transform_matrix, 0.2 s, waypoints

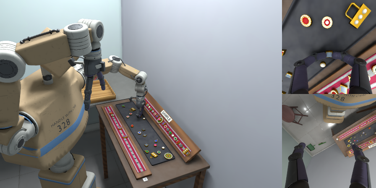R 280 -98 540, 0 0 -100, 0 100 0, 126, tips 0 -74 146, 0 74 147. L 302 566 9, 0 0 -100, 14 99 0, 12, tips 0 15 130, 0 -13 131. Base. Camera 589 -758 947, -18 85 -49, 97 22 2
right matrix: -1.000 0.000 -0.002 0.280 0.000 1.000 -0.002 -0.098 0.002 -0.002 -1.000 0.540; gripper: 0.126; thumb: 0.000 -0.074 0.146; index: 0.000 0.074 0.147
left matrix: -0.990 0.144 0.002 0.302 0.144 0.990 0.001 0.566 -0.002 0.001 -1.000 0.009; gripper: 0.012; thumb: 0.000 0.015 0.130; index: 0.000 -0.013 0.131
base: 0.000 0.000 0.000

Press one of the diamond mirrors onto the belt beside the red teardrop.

right matrix: -1.000 0.000 -0.001 0.279 0.000 1.000 -0.001 -0.099 0.001 -0.001 -1.000 0.540
left matrix: -0.990 0.144 0.003 0.301 0.144 0.990 0.001 0.566 -0.002 0.001 -1.000 0.020; gripper: 0.000; thumb: 0.000 0.004 0.123; index: 0.000 0.005 0.120
